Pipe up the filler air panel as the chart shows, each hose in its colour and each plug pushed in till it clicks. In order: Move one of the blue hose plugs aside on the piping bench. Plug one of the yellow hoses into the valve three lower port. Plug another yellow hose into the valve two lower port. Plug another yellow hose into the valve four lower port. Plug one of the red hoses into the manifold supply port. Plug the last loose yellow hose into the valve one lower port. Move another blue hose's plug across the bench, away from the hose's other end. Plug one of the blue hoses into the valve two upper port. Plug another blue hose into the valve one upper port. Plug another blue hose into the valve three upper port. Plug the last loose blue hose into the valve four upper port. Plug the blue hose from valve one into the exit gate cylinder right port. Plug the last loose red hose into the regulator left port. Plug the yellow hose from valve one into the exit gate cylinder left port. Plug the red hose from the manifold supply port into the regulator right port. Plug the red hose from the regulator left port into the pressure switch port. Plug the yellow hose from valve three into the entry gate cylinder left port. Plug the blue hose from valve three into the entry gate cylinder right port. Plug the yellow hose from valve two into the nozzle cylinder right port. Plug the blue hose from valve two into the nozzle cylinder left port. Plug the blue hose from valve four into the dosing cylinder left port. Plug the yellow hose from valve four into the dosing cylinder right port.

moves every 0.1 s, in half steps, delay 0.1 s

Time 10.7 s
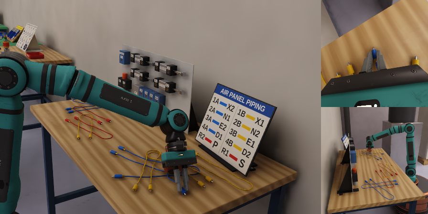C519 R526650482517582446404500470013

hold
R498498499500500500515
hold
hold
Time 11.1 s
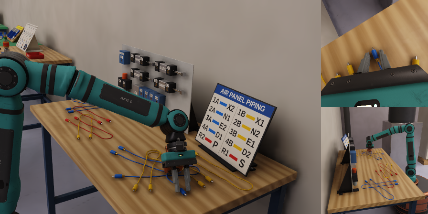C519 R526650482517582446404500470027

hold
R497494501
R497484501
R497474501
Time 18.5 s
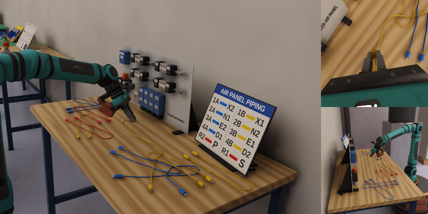C519 R476631589554584491485499401012

R490502608502450500500
R489502608502450500500
R489502607502448500500
R490502608502450500500
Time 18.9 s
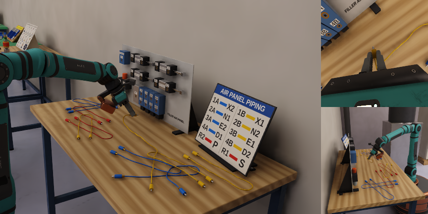C519 R474631611553584511520500402012

R496502605502452501500
R506506601502456501500
R523514588503466499500
R539520577501478498500
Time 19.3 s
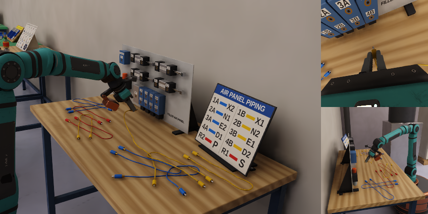C519 R473632629548584524546500411012

R547522556
R542516538500496500500
R526506515
hold
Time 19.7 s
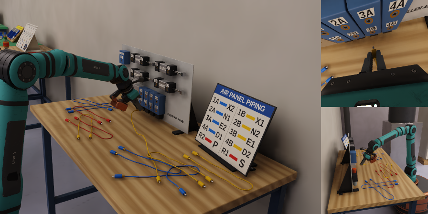C519 R481636644545584531557499418012

hold
R498498499
hold
hold
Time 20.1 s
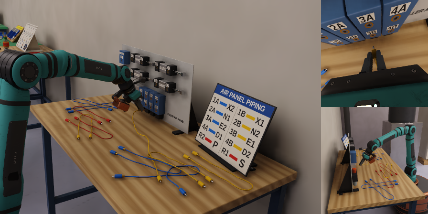C519 R482637644545584531557500418012

R500496497
R501494496
hold
R499496494
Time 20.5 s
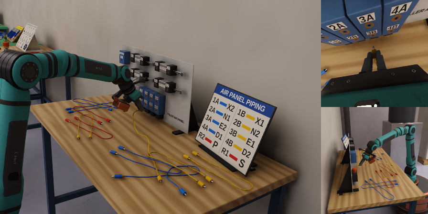C519 R482637644545584531557500418012

hold
hold
hold
hold
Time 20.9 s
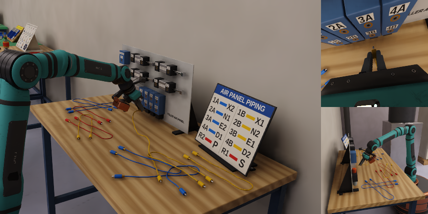C519 R482637644545584531557500418012

hold
hold
hold
hold
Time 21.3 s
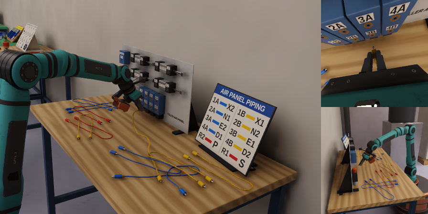C519 R482637644545584531557500418012

hold
hold
R515490503504500498500
R529486508
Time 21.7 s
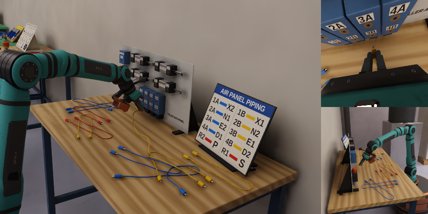C519 R482637644545584531557500418012

R530486509502500497500
R521490508
R511492505501500498500
R509494504
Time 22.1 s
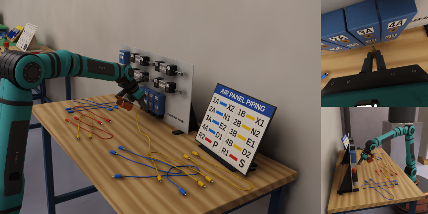C519 R487635646546583532557500418012

R509494504
R509496504
R509496504
R509498504
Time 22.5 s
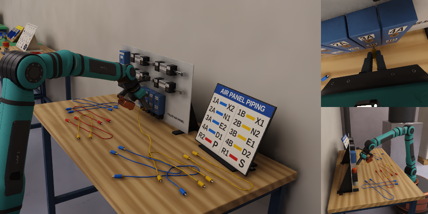C519 R489635647546583532557500418012

R511498505
R513498506
R514498508
R514500508
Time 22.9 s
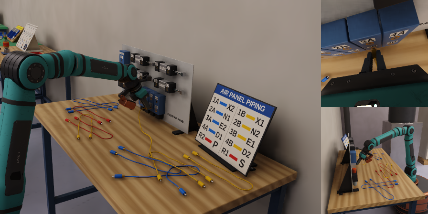C519 R490635648545583532558500418012

hold
hold
R501498498
R496496495
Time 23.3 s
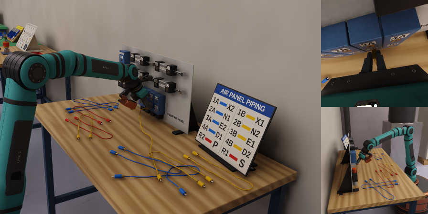C519 R491635648545583532558500418012

R495496494
hold
hold
R496496495500502500515
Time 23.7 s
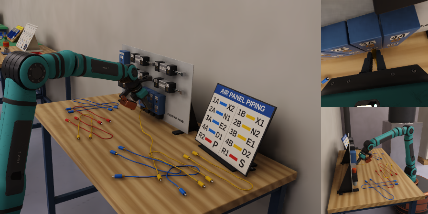C519 R491635648546583533558500418012

hold
hold
hold
R493490495
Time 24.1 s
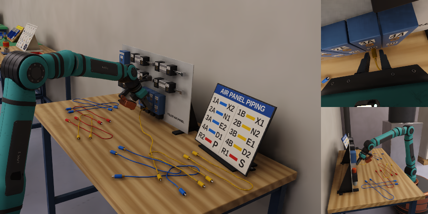C519 R490635648546583533557501418027

R481472485
R463456472
R446446458
R448450445500504500500
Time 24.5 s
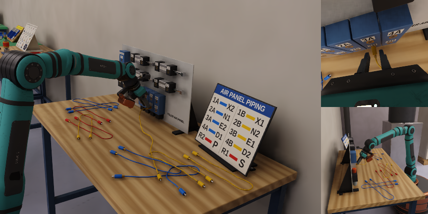C519 R488632647546583532557500418027

R466460433500510500500
R495476419499518502500
R523490407499528502500
R543496392500536500500
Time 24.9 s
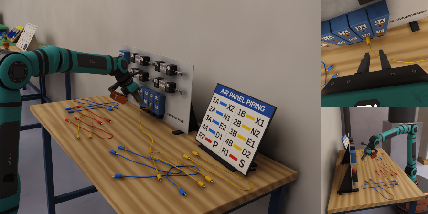C519 R481624634548583530552500415027

R551500379500540500500
R554498373500542500500
R554498369497544501500
R557500369497544501500
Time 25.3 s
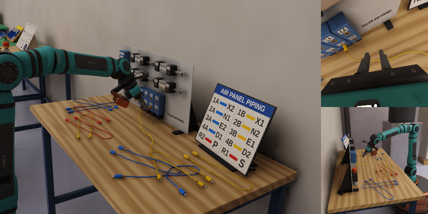C519 R489624614553583518531501405027

R555500369498544500500
R555500370500544500500
R556498369500544500500
R557498368498544500500
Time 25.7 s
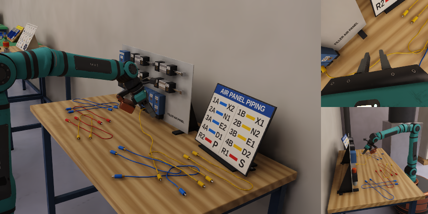C519 R500624590555583503504501400027

R556500368498544500500
R555500370498544500500
R557500370500544500500
R557500371498544500500
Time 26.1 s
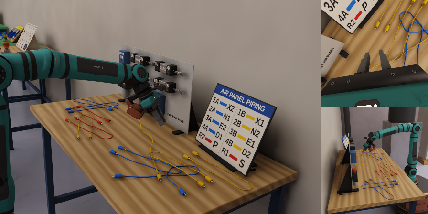C519 R509625569554584489480501402027

R555500371498544501500
R556500370498544501500
R555498369499544498500
R555498370499544498500
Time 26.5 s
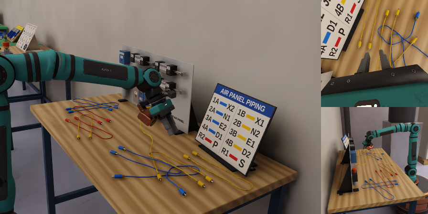C519 R519625546548584475454500411027

R555500370500544500500
R555500375498544501500
R553500378499542501500
R547510392499536499500
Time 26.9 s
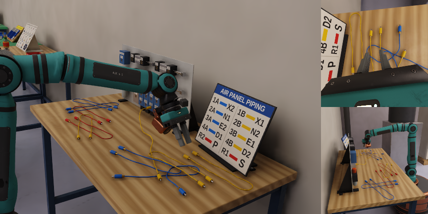C519 R530625522539584463431501428027

R538528409498530499500
R527544435498522499500
R515552464
R505540484500506500500
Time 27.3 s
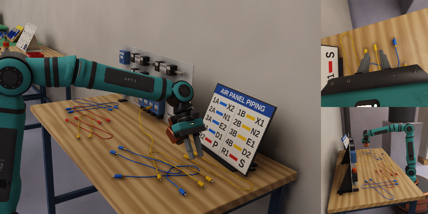C519 R539630501529584455416500446027

R499522497
hold
hold
hold
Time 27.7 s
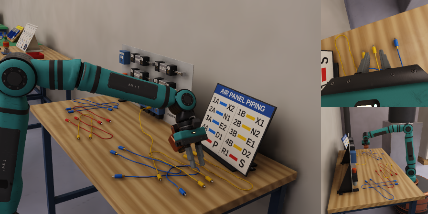C519 R540636499528584454414500448027

hold
hold
hold
R498498503
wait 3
R502516492500498500500
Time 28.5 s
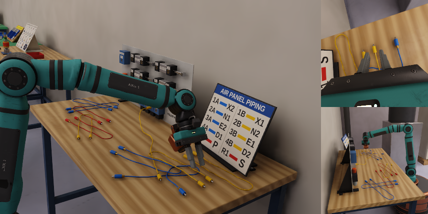C519 R540636500528584454414500448027

R509538485498496499500
R514556481498496499500
R516560482500496500500
R509552486
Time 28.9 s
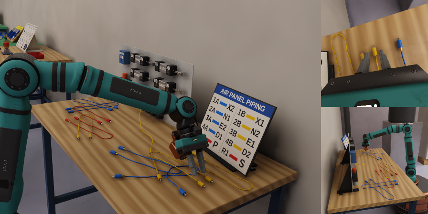C519 R542643497529584454416500446027

R505542492500498500500
R499520497
R498508499
hold
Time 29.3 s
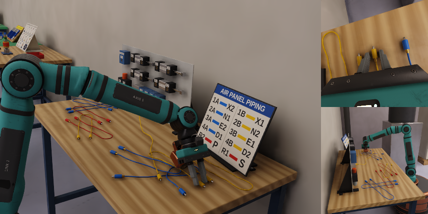C519 R543651496529584454416500446027

hold
R497496501500500500472
hold
hold
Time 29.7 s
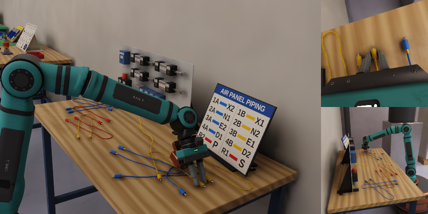C519 R543651496529584454416500446013

hold
hold
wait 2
R498478499
R499454502
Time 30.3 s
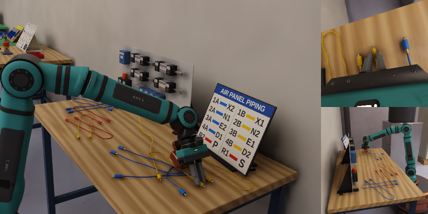C519 R543651496529584454416500446012

R497424505501498498500
R491406513501496498500
R481404533500490500500
R472414556500484500500
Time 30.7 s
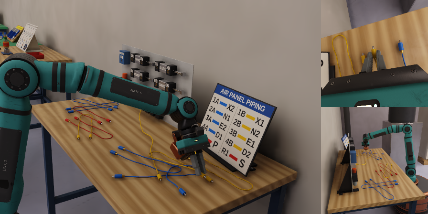C519 R543642497530584455417500445012

R460440582500476500500
R450462598500470500500
R445478607500468500500
R446484610500466500500
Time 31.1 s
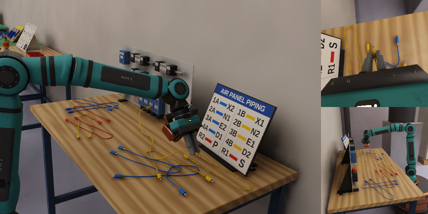C519 R536627510536584459425500434012

R446488609500466500500
R446488609500466500500
R446488611503466500500
R445490612503466500500
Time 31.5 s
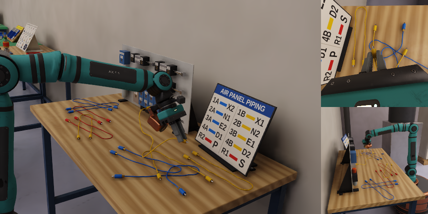C519 R527625528543584466439500421012

R445490610501466502500
R444490611500466500500
R444488611502466499500
R446488611502466499500
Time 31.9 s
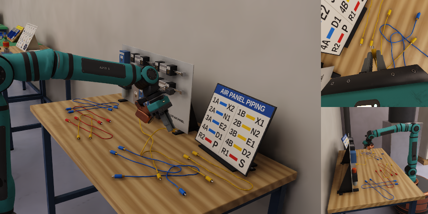C519 R516623551550584477460499409012

R447488610503466501500
R447488609501466502500
R446488609501466502500
R445488611502466500500
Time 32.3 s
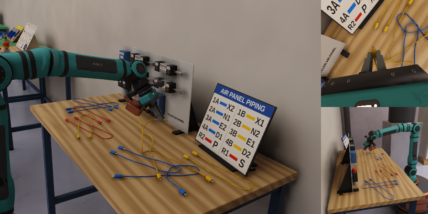C519 R506621572554584489480500402012

R446490611502466500500
R446490609502466500500
R446488610500466502500
R446488609502466502500
